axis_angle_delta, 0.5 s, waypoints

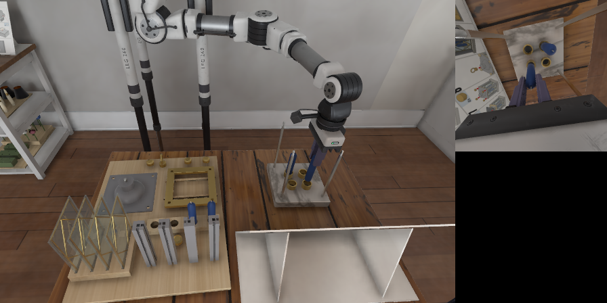R 670 475 153, 0 -1 -100, -100 0 0, 20. Base. Camera 1172 167 646, -74 8 -67, 8 100 3

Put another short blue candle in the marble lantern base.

position: 0.0 0.0 -1.2; rotation: 0.97 -0.24 0.09 0.5; gripper: 0.0
base: -0.1 0.0 0.0
